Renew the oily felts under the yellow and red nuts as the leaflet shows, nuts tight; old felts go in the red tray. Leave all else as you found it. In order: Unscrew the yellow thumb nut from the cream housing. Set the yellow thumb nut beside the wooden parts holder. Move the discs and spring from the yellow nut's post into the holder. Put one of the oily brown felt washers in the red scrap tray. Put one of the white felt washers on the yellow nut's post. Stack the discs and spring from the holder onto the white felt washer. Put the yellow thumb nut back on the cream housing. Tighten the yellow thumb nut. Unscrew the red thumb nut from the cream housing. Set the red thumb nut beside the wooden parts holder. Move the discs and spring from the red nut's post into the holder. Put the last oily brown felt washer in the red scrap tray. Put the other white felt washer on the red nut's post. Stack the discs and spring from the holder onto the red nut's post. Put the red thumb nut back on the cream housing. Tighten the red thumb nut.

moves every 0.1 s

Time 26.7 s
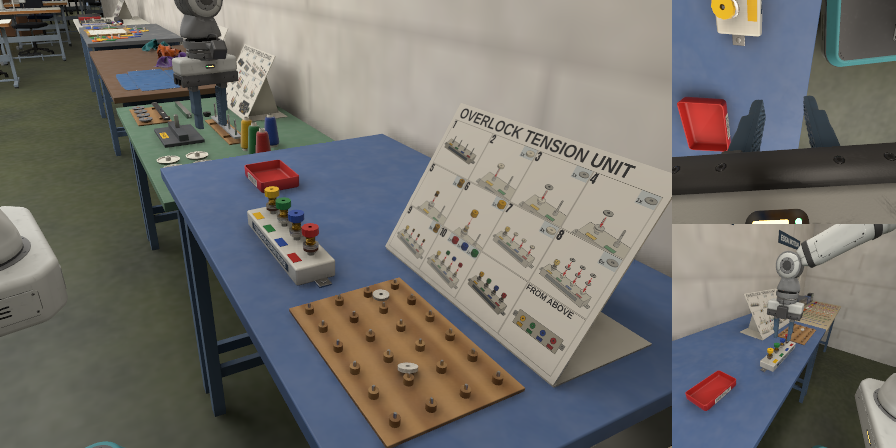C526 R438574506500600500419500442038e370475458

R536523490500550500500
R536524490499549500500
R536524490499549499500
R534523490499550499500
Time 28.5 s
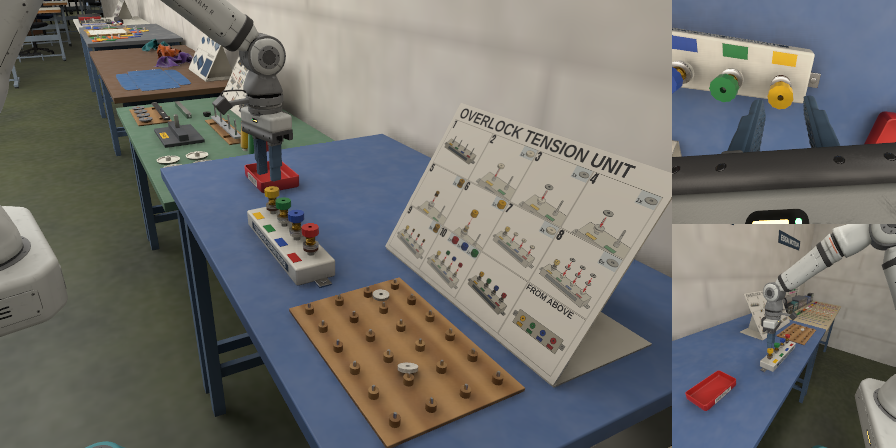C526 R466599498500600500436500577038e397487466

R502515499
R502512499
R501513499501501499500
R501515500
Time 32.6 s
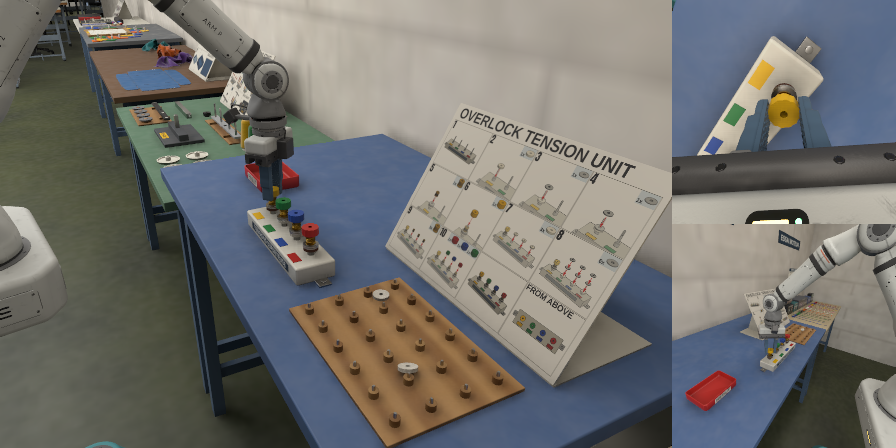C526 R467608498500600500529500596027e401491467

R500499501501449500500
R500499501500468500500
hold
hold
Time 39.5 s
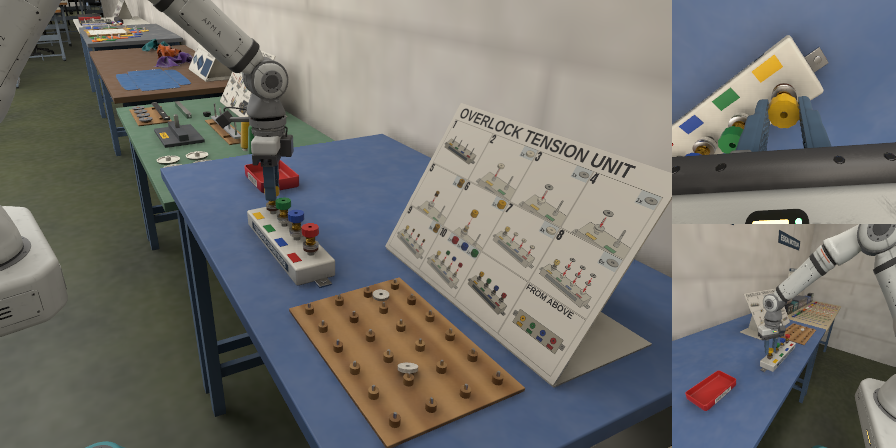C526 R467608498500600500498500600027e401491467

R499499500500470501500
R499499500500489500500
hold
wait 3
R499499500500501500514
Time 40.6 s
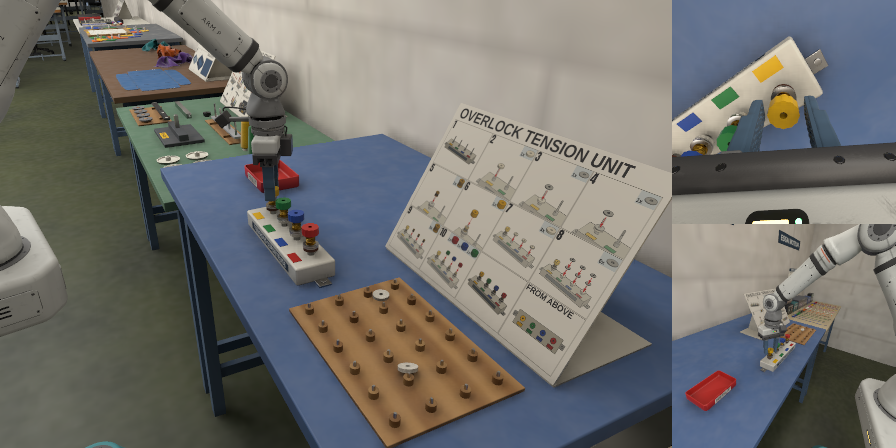C526 R467608498500600500513500599038e401490467

R500500500500553500500
R500500500499553500500
R500500500499553500500
R500500500500553500500
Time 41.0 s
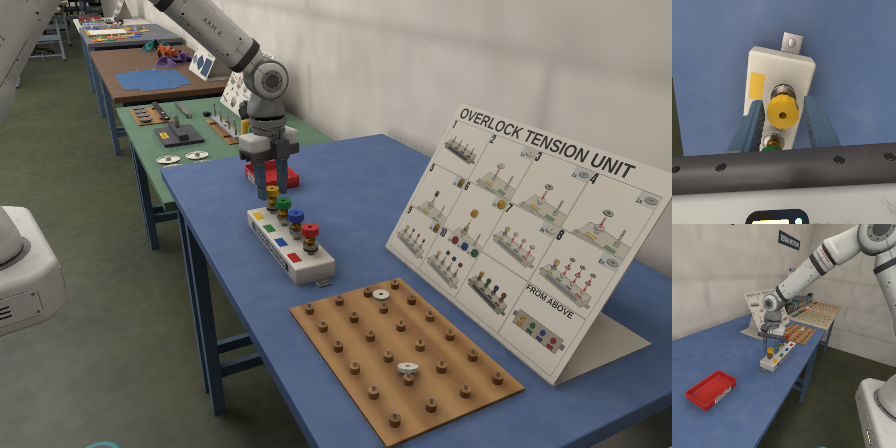C526 R467608498500600500580500560038e401491467

R499499500500553500500
R500499499500553500500
R500500500500553500500
R500500500500553500500
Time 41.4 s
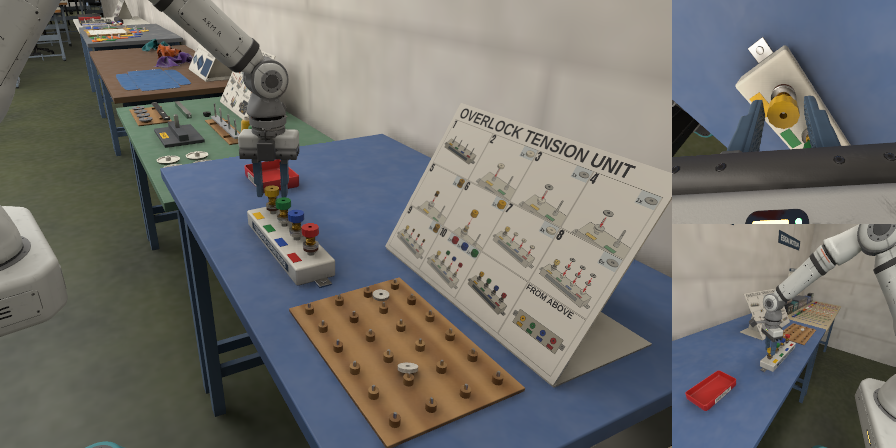C526 R467608498500600500600500494038e401490467

R500500500499553500500
R500500500499553500500
R500500500500554500500
R500500500500554500500
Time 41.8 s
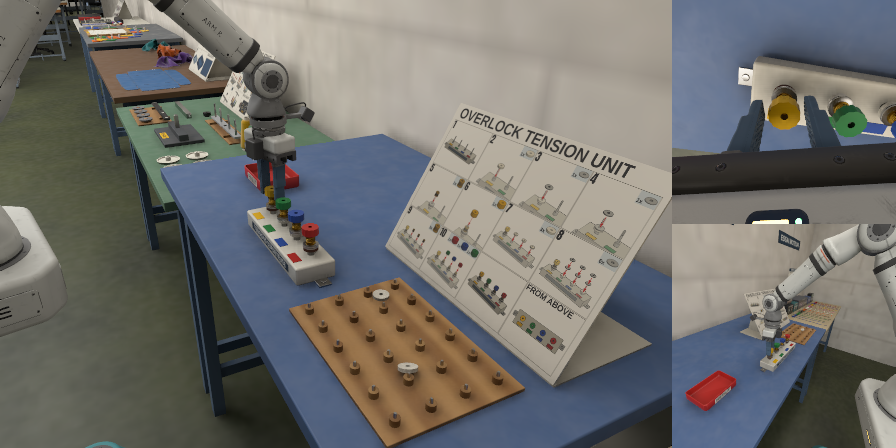C526 R467608498500600500557500418038e401491467

R499500500500553500500
R499500500500553500500
R500499500500553500500
R500499499500553500500
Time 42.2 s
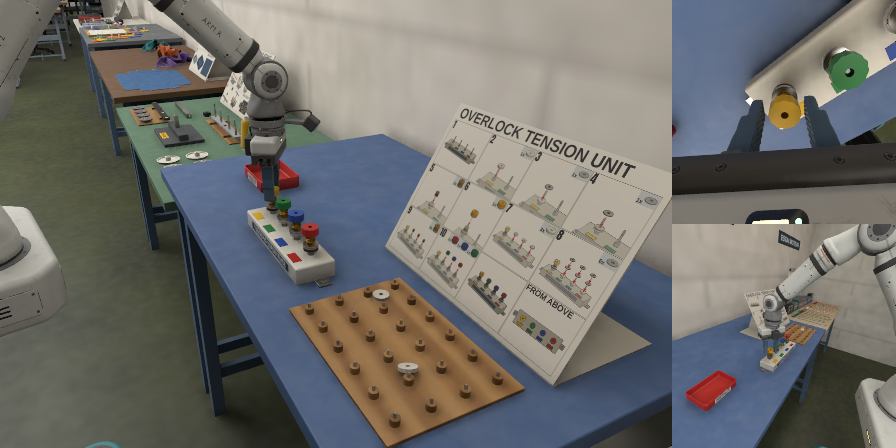C526 R467608498500600500480500402038e401491467

R500500500500553500500
R500500500499553500500
R500500500499551500500
R500500500500542500500
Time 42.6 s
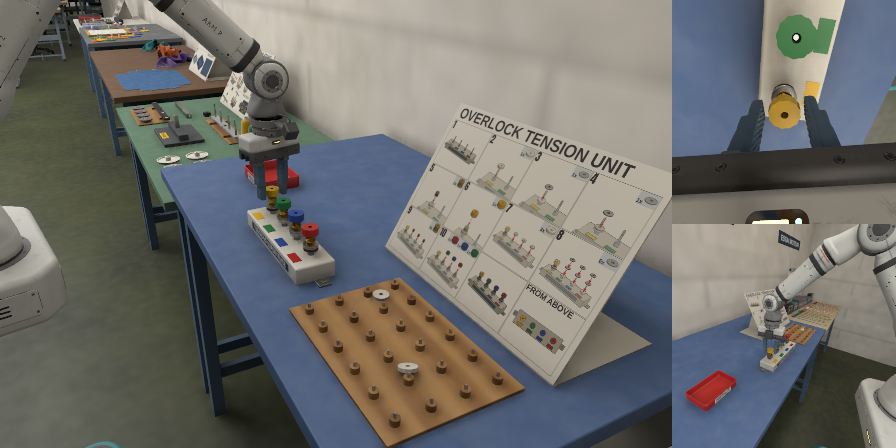C526 R467608498500600500422500437038e401491467

R500500500500531500500
R500500500500517500500
hold
hold
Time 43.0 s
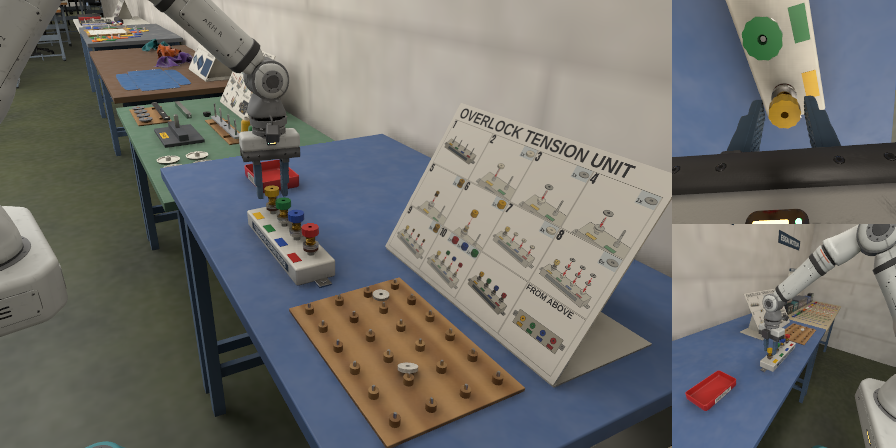C526 R467608498500600500404500471038e402491467

R500499499500499500478
hold
hold
hold
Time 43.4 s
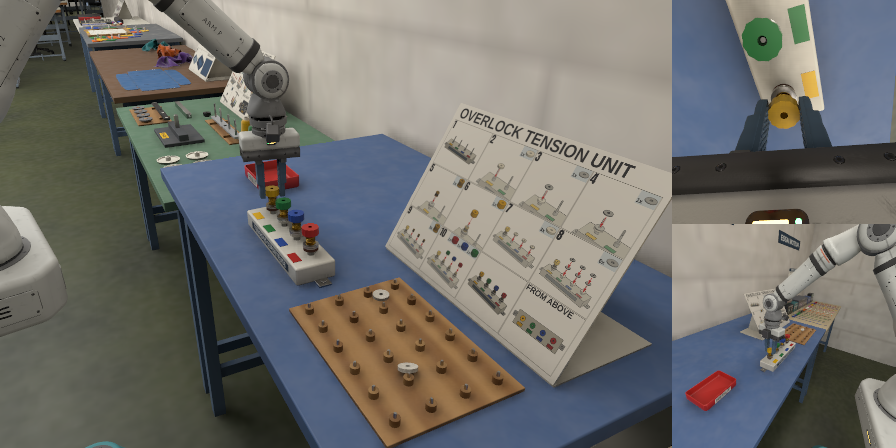C526 R467608498499600500404499471028e401491467

hold
hold
R500500500500497499490
R500500500500479500500
R500500500500459500500
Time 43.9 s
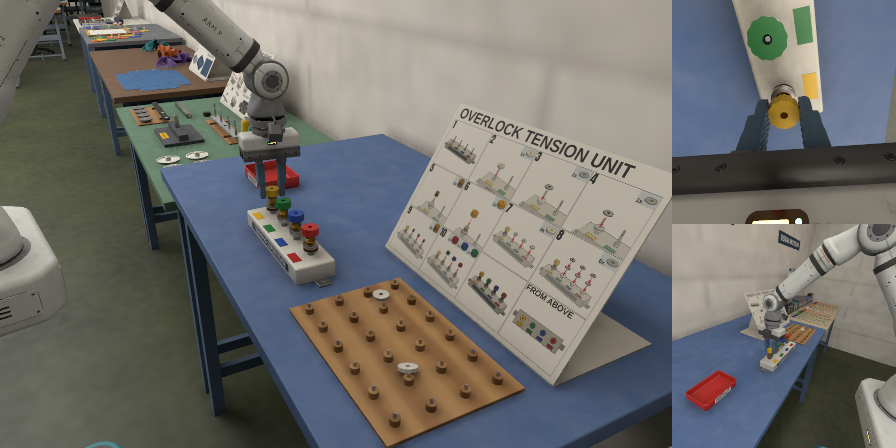C526 R467608498500600500409500458027e401491467

R500500500501451500500
R500500500501450500500
R500500500501449500500
R500500500501449500500
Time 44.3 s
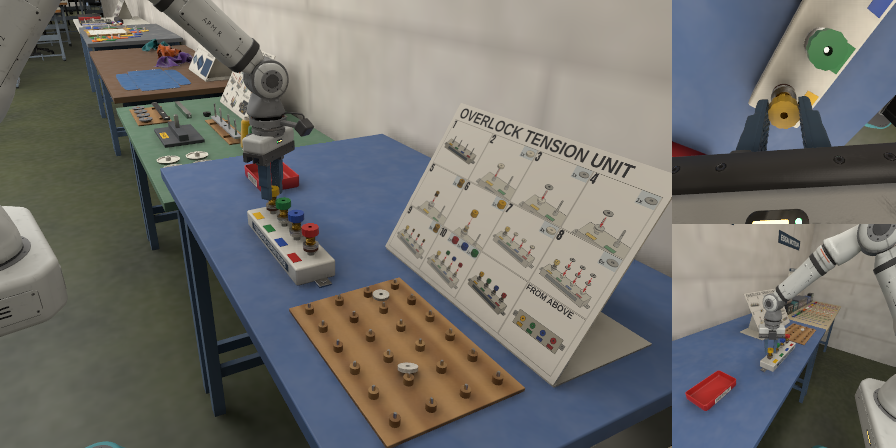C526 R467608498500600500453500412027e401491467

R500500500501449500500
R500500500501449500500
R500500500501449501500
R500500500501449501500
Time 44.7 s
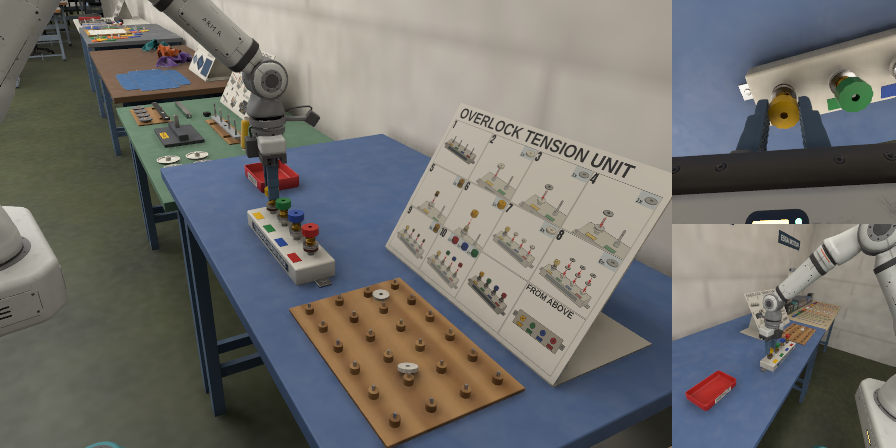C526 R467608498500600499537499407027e401491467

R500500500501449501500
R500500500501449500500
R500500500501449501500
R500500500501449501500
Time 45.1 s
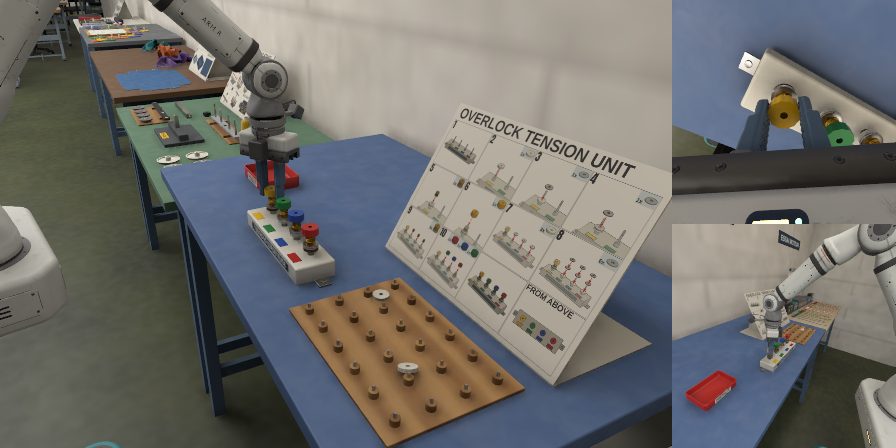C526 R467608498500600500591499459027e401491467

R500500500501449501500
R500500500501449501500
R500499500501449501500
R500499500500449501500
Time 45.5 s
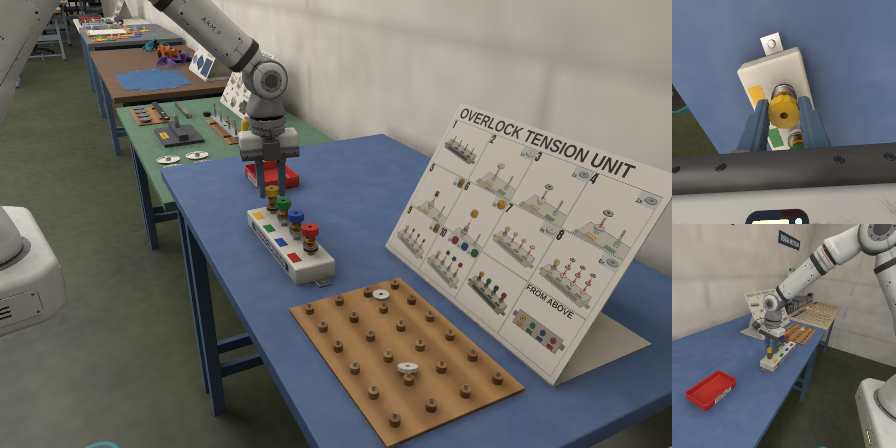C526 R467608498500600500594500534027e401490467

R500499500500449501500
R500500500500449501500
R500500500500449501500
R500499500500449501500
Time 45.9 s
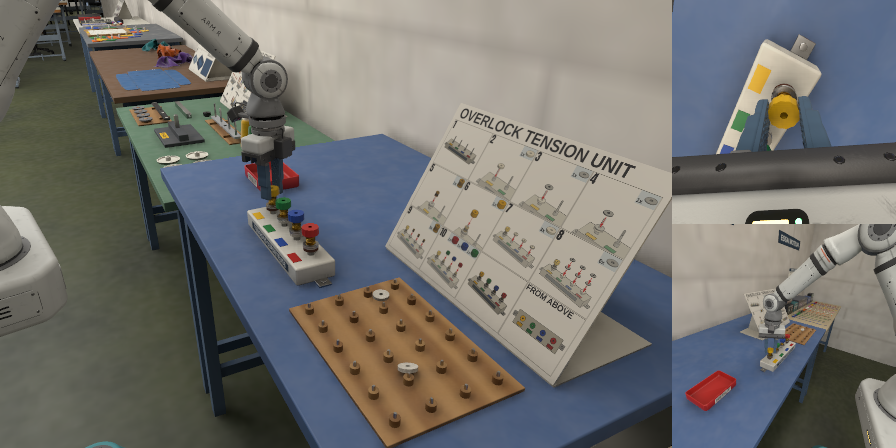C526 R467608498501600500544500590027e401490467

R500499500500449501500
R500499500500452501500
R500499500500470500500
R500500500500489500500
